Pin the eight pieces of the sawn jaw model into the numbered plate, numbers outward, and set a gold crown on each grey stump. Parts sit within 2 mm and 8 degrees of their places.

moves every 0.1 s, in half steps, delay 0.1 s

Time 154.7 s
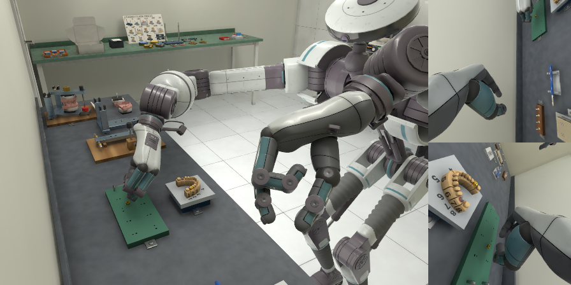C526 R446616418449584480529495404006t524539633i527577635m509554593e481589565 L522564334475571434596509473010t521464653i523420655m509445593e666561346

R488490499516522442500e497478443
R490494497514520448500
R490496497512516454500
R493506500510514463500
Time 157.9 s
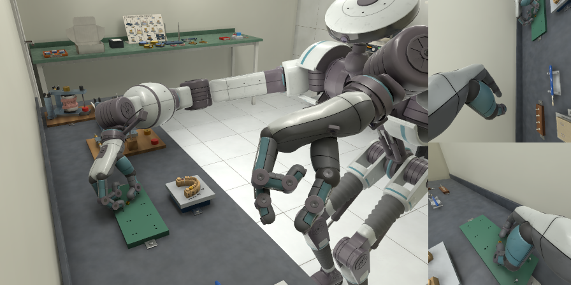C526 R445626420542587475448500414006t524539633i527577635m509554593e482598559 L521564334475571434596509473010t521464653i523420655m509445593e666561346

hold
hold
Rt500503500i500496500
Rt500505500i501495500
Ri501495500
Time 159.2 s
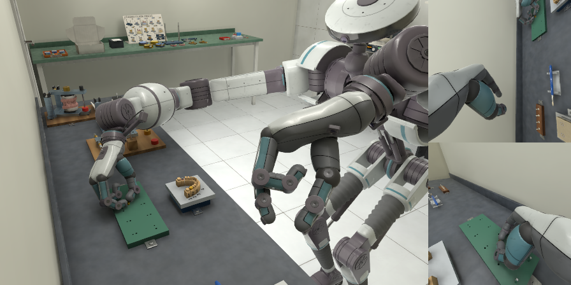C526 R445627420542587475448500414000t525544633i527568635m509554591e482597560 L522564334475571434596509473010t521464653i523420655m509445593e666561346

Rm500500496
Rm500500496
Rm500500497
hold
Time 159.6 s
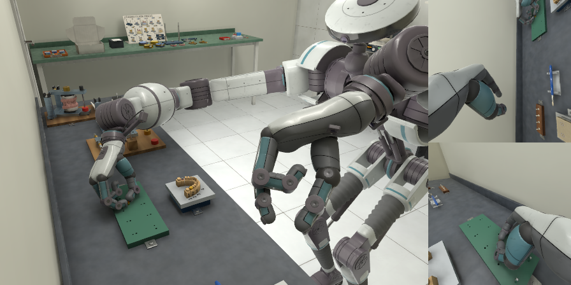C526 R445627420542587475448500414000t525544633i527568635m509554586e482597560 L522564334475571434596509473010t521464653i523420655m509445593e666561346

R500500500m500501498
hold
R500498500
Rt500501499i500498499
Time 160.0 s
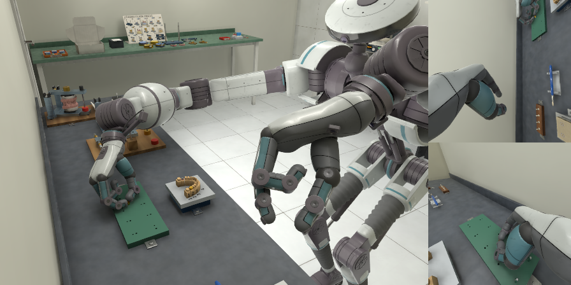C526 R445627420542587475448500414000t524544633i527568635m509555583e482597560 L521564334475571434596509473010t521464653i523420655m509445593e666561346

R501496498m500500501
R501494498t500502499m500500502
R500490500t500502500
R500488500
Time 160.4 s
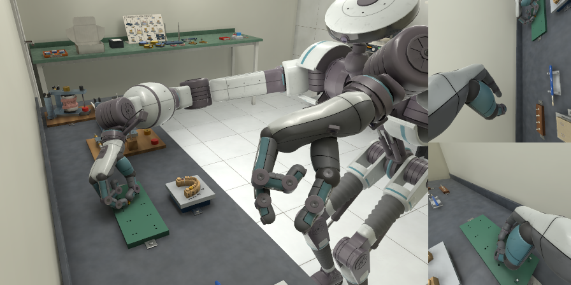C526 R445626420542587475448500414000t524544633i527568635m509555584e482597560 L521564334475571434596509473010t521464653i523420655m509445593e666561346

R500488500
R501490498502500504500
R502490497506500509500
R505488496511502516500
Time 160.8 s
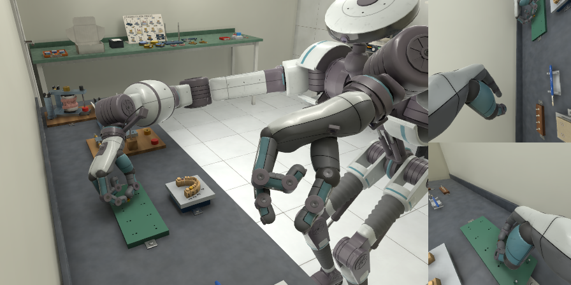C526 R445624420541588476448500414000t524545633i527568635m509555585e481596559 L521564334475571434596509473010t521464653i523420655m509445593e666561346

R508486493513502522500
R509486492519500529500
R511486488524500535500
R514488485529502541500e496438472
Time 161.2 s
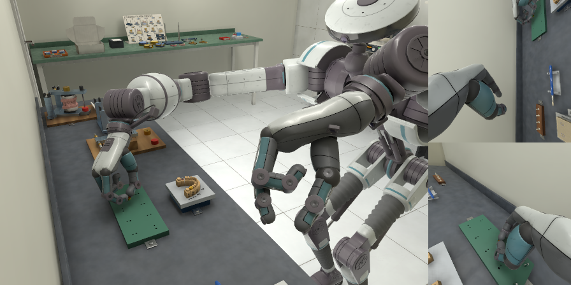C526 R446622419525596485448501415000t524545633i527568635m509555585e481590558 L521564334475571434596509473010t521464653i523420655m509445593e666561346

R515490484531502545500e498434466
R518488483531500548500e499436457
R518490483533500552500e502442447
R516494482535502553500t501503499e505446439
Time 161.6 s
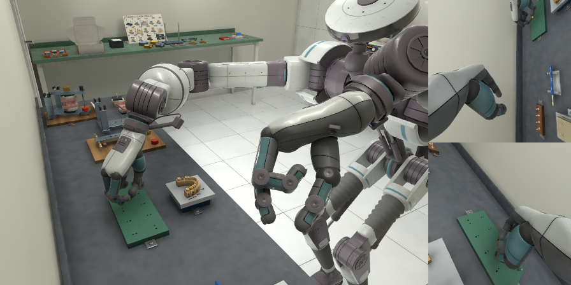C526 R447620417494600505447501415000t524545633i527568635m509555585e480578551 L522564334475571434596509473010t521464653i523420655m509445593e666561346

R516496482537502555500e509448434
R516498482535502553500m500500499e512454427
R516500482535500553500i500497499e515460426
R514504485535502551500e518466426
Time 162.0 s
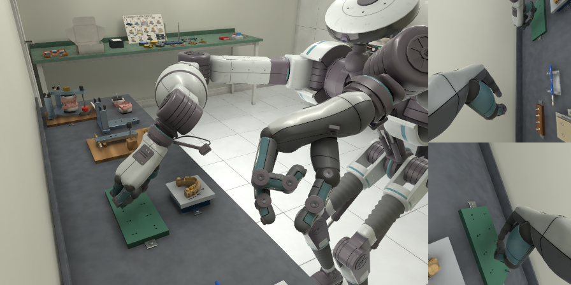C526 R448618414455584530445501417000t525545633i527568635m509555584e482566535 L521564334475571434596509473010t521464653i523420655m509445593e666561346

R512508487533502549500m500500499e520474423
R512506487529502544500e521480428
R511510488527500540500e520484435
R509510492522500534500
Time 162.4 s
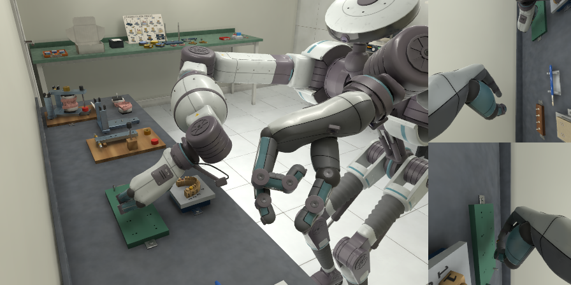C526 R450618413434561544444500417000t525545633i527568636m509555583e485562525 L521564334475571434596509473010t521464653i523420655m509445593e666561346

R508512493520502527500
R504514495514502518500
R502514497509500512500
R500516500505500506500i500498499m500500501
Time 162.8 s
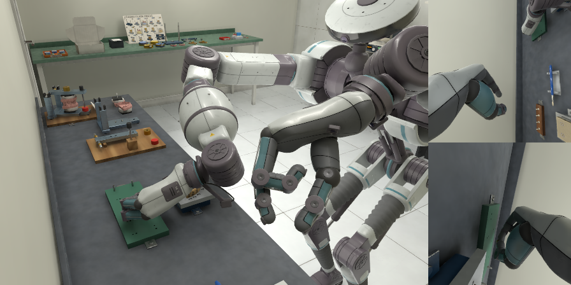C526 R450620412426543551443500418000t525545633i527568636m509555583e488561515 L522564334475571434596509473010t521464653i523420655m509445593e666561346

R500516500
R500516500m500500502
R500510500t500502499m500500501
R500506500t500501500i500499500m500500499
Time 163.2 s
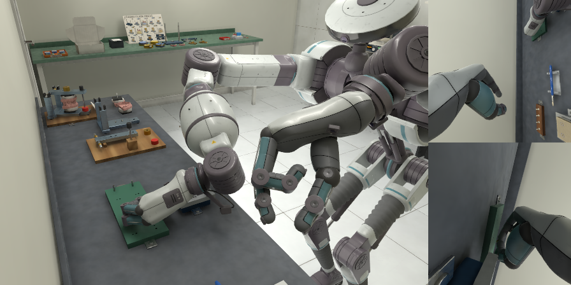C526 R450622412425541552443500418000t525545633i527568636m509555585e489563514 L521564334475571434596509473010t521464653i523420655m509445593e666561346

R500504500t500499500i500501500m500500499
R500502500
Rt500498500i500502500
Rt500496500i499506500m500500504
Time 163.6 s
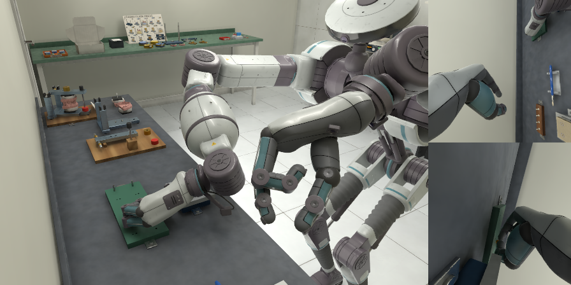C526 R450623411425541552444500417000t525544633i527569636m509555584e489563514 L521564334475571434596509473010t521464653i523420655m509445593e666561346

Rt500493500i499509500m500500506
R500498500t499495500m500500507
R500492500t500498500
R500484500m500500503
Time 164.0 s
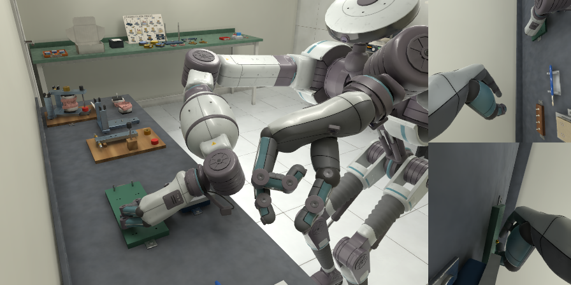C526 R450623411425541552444500417007t524539633i526577636m509555591e489563514 L521564334475571434596509473010t521464653i523420655m509445593e666561346

R500474500t500501500e502482501
R500466500e502476504
R500462500e502476504
R500476500e500488503
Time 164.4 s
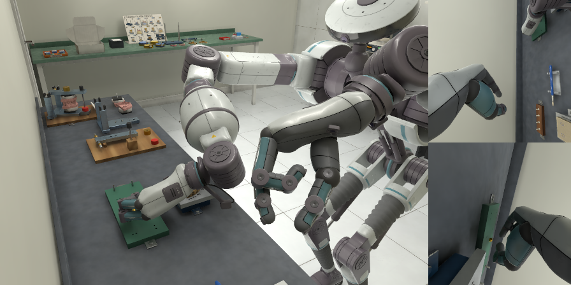C526 R450617411425541551444500417006t524539633i526578636m509554593e489560514 L521564334475571434596509473010t521464653i523420655m509445593e666561346

Re500492503
R500500500
hold
hold
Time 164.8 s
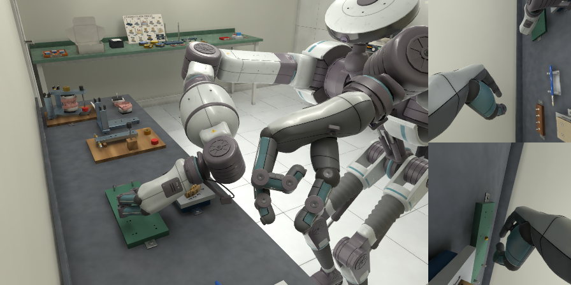C526 R450615411425541552444500417006t524539633i526578636m509554593e489558514 L521564334475571434596509473010t521464653i523420655m509445593e666561346

R499496502495500496500
R499492502492500491500
R498490506486500482500
R498492509482500474500
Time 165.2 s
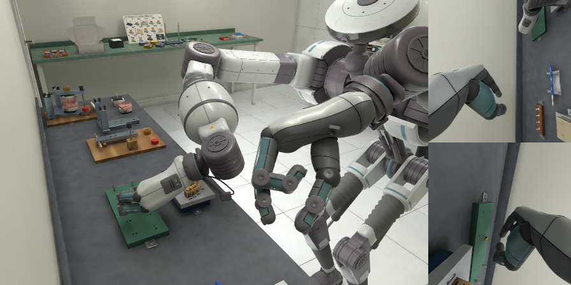C526 R450614412427546550444499417006t524539633i526578636m509554593e488558516 L521564334475571434596509473010t521464653i523420655m509445593e666561346

R495494514476502465500
R495496514473502460500
R494498515468502456500e479524569
R492500517466500452500e480528575
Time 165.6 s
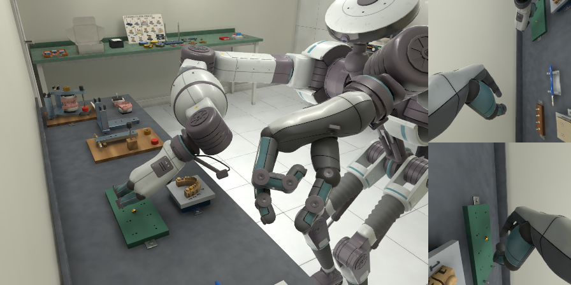C526 R450614414442570541442500418006t524539633i526578636m509554593e485561526 L522564334475571434596509473010t521464653i523420655m509445593e666561346

R491502518464502451500e482534579
R490504520464502451500e484538578
R491508518467502453500
R491512516468502456500
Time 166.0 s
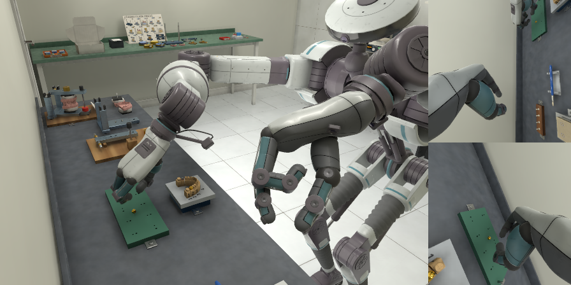C526 R450616416469593522442500419006t524539633i526578636m509555593e481567540 L522564334475571434596509473010t521464653i523420655m509445593e666561346

R492514514471502461500
R492518514477500468500
R496518509482500477500
R497518508489500484500
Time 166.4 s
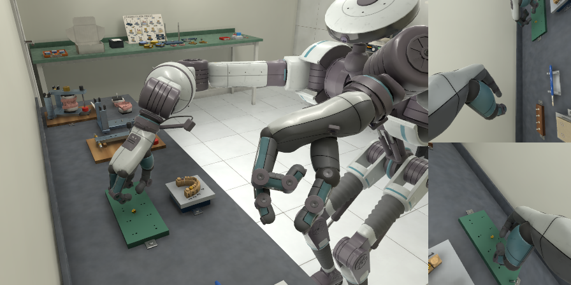C526 R450619418494600505441500419006t524539633i526578636m509555593e480576551 L521564334475571434596509473010t521464653i523420655m509445593e666561346

R500510503
R499504502498500496500
R501500498
hold
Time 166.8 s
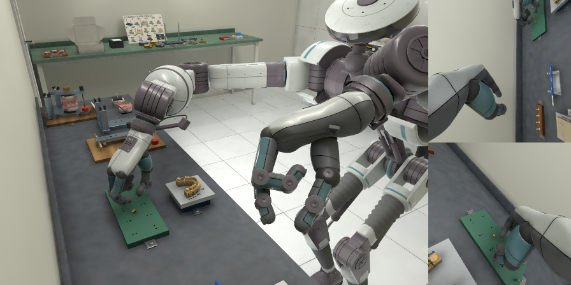C526 R450621419500600501441500419006t524539633i526578636m509555593e480580554 L522564334475571434596509473010t521464653i523420655m509445593e666561346

hold
R503510500500514500500e500494497
R507520500500528500500
R509524502502530501500
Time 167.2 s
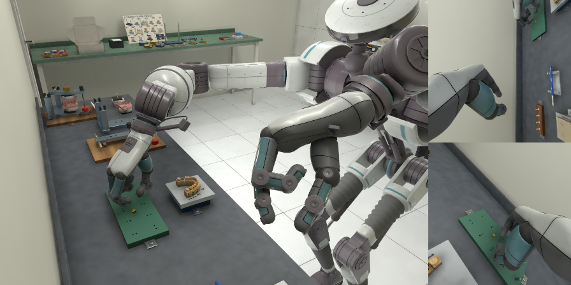C526 R450622419500600501436500423006t524539633i526578636m509555593e480580554 L521564334475571434596509473010t521464653i523420655m509445593e666561346

R506522502502522501500
R502516501499512502500
R500512500500504500500
R501506498
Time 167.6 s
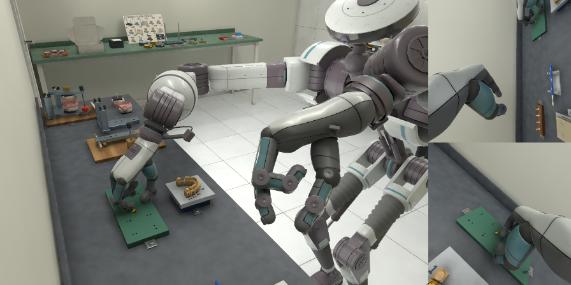C526 R451626419499600501426500432006t524539633i526578636m509555593e480581553 L521564334475571434596509473010t521464653i523420655m509445593e666561346

R505502494
R506500492
R505498494
R505496494
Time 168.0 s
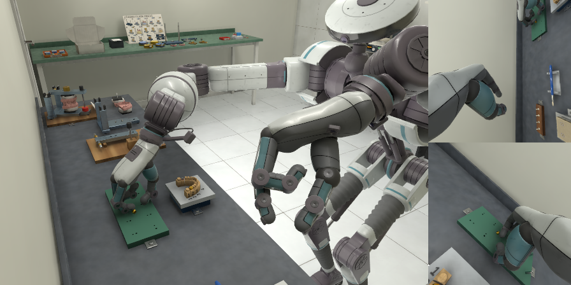C526 R452626418499600501427500432006t524539633i526578636m509555593e480581552 L522564334475571434596509473010t521464653i523420655m509445593e666561346

R506496495
R506496495
R504498495
R505498494
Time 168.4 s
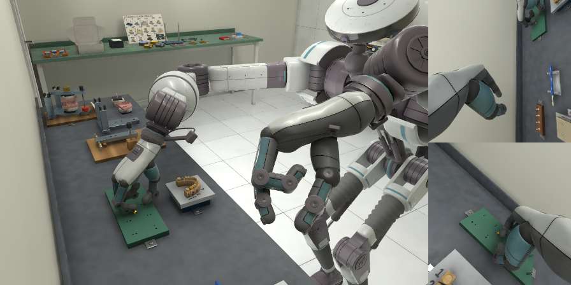C526 R453626417499600501427500432006t524539633i526578636m509555593e480581551 L521564334475571434596509473010t521464653i523420655m509445593e666561346

R505498494
R505498494
R505498494
R504492495
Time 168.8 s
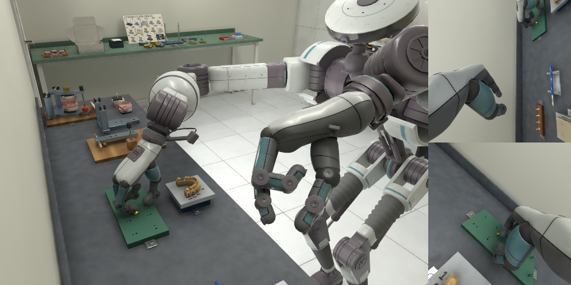C526 R454625415499600501427500432006t524539633i526578636m509555593e480581549 L521564334475571434596509473010t521464653i523420655m509445593e666561346

R501484498
R498478499500494500500e500484503
R496476495500484500500e500484503
R493478492500472500500e500490507
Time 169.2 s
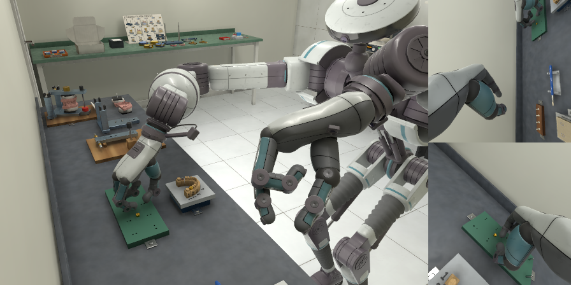C526 R454622415499600501428500430006t524539633i526578636m509555593e480579549 L521564334475571434596509473010t521464653i523420655m509445593e666561346

R491484488500462500500
R487488488500454500500
R486488485498450499500
R488494486498450499500
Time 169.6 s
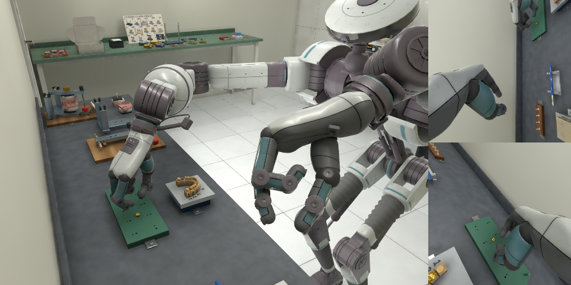C526 R452619412499600501450501413006t524539633i526578636m509555593e480578549 L521564334475571434596509473010t521464653i523420655m509445593e666561346

R488496486500454500500
R491498488500466500500e501502481
R493498492500476500500
hold
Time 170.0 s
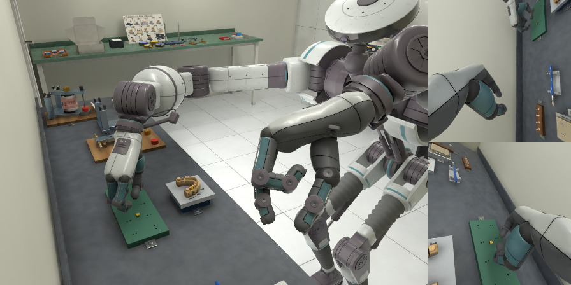C526 R450618410499600501477501403006t524539633i526578636m509555593e480581545 L521564334475571434596509473010t521464653i523420655m509445593e666561346

hold
hold
hold
R509516494500478500500
R517532490500456500500t500501500i500498499
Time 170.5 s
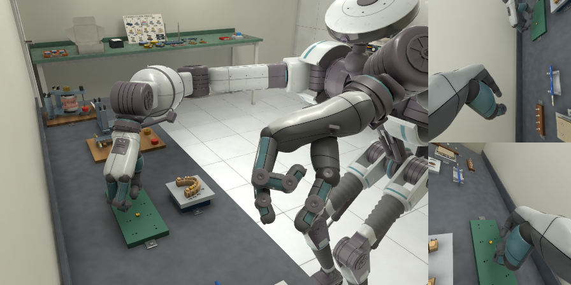C526 R450618410499600501480501402006t524539633i526578636m509555593e480580545 L521564334475571434596509473010t521464653i523420655m509445593e666561346

R520540490498452499500
R513534492498464499500t500503499i500496499m500500496
R507526498500480500500t499500500i500499500m499500500
R504518498t500502499i500498499m500500499
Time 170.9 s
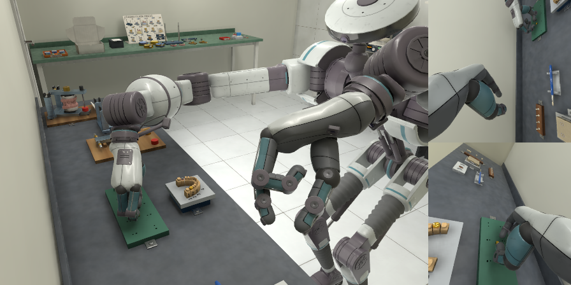C526 R453624408499600500508500400004t524541633i527576635m509555592e481587541 L521564333475571434596509473010t521464653i523420655m509445593e666561346

Rt500500501i500499500m500500503
R500504500t500503501i500496501
Rt500504501
Rt500505500i501495500
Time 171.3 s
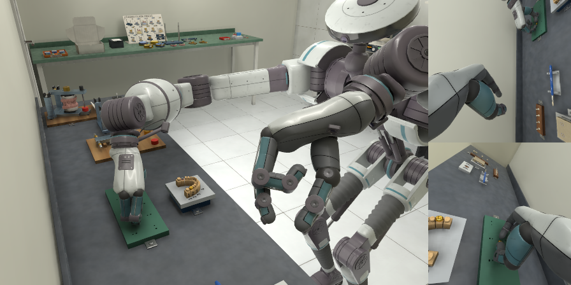C526 R454627408499600500512500401000t524543634i527572636m509554593e482589540 L521564334475571434596509473010t521464653i523420655m509445593e666561346

Rt500504500i501495500
Rt500504500i501495500
Rt500501499i500499499m500500499
Rt501502497i500498497m500499496
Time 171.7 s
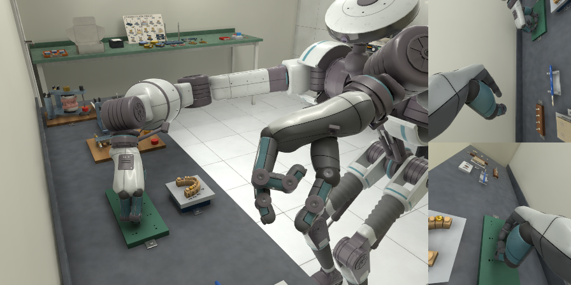C526 R454626408499600500511500401000t524546634i528569637m509554593e482588540 L522564334475571434596509473010t521464653i523420655m509445593e666561346

hold
Rt501504498i501496498m500500496
Rt500504499i500496499m500500496
Ri500497500m500500496
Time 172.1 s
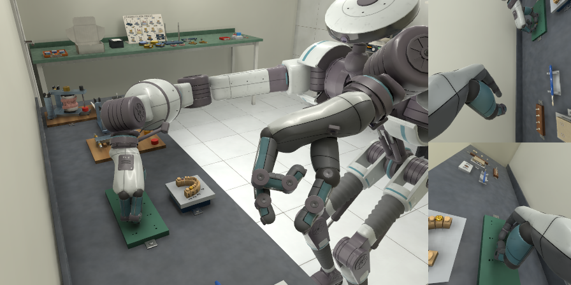C526 R454627408499600500511500401000t524545633i527569635m509554589e482589540 L521564334475571434596509473010t521464653i523420655m509445593e666561346

Rt500503499m500500497
hold
hold
hold
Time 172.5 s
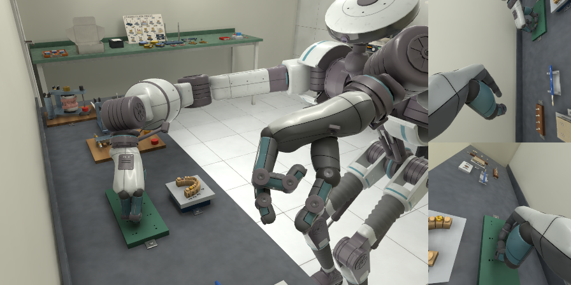C526 R454626408499600500511500401000t524545633i527569636m509554585e482588540 L522564334475571434596509473010t521464653i523420655m509445593e666561346

hold
R500502500
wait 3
R500500500
Rt501504499
R500498500
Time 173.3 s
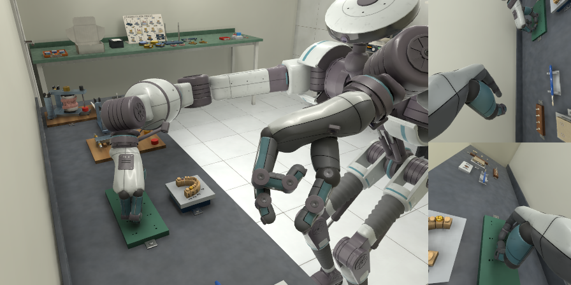C526 R454626408499600500511500401000t524545633i527569636m509554585e482588540 L522564334475571434596509473010t521464653i523420655m509445593e666561346

hold
R500496500
R500494500
R500490500
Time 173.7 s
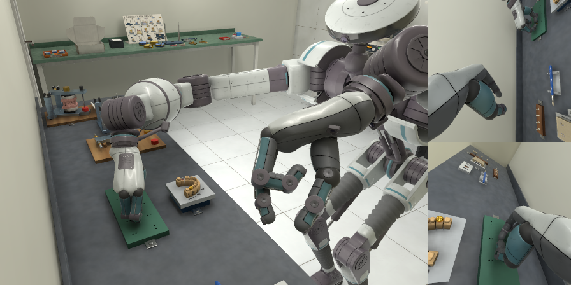C526 R454626408499600500511500401000t524546634i527569636m509554585e482588540 L521564334475571434596509473010t521464653i523420655m509445593e666561346

R500482500e498484499
R502472501e499478502
R510462510500502500500
R523460522500504500500
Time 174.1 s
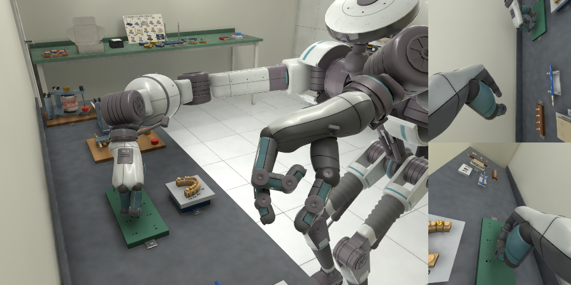C526 R454622408499600500511500401000t524546634i527569636m509554585e481586540 L521564334475571434596509473010t521464653i523420655m509445593e666561346

R539464541500506500500
R553468557501508498500
R564472568500508497500e494486585
R571478572500510497500
